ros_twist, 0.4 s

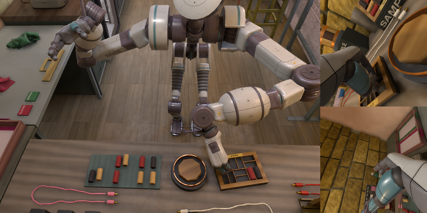R 526 -485 455, 92 37 15, 40 -86 -32, 119, tips 21 -14 152, 30 130 154, 6 130 155. L 783 144 46, -2 48 -88, -97 -23 -11, 9, tips 22 -38 153, 23 -78 155, 9 -56 78. Base. Camera 1211 -49 981, -61 -9 -78, -10 99 -4

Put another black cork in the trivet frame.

right_twist: {linear: {x: 0.000, y: 0.000, z: 0.000}, angular: {x: 0.00, y: 0.00, z: 0.00}}
right_gripper: {position: 0.119}
right_thumb: {thumb_x: 0.000, thumb_y: 0.000, thumb_z: 0.000}
right_index: {index_x: 0.000, index_y: 0.000, index_z: 0.000}
right_middle: {middle_x: 0.000, middle_y: 0.000, middle_z: 0.000}
left_twist: {linear: {x: 0.000, y: 0.000, z: 0.000}, angular: {x: 0.00, y: 0.00, z: 0.00}}
left_gripper: {position: 0.012}
left_thumb: {thumb_x: -0.001, thumb_y: 0.010, thumb_z: 0.001}
left_index: {index_x: -0.002, index_y: -0.010, index_z: 0.001}
left_middle: {middle_x: 0.000, middle_y: 0.000, middle_z: 0.000}
cmd_vel: {linear: {x: 0.000, y: 0.000}, angular: {z: 0.000}}
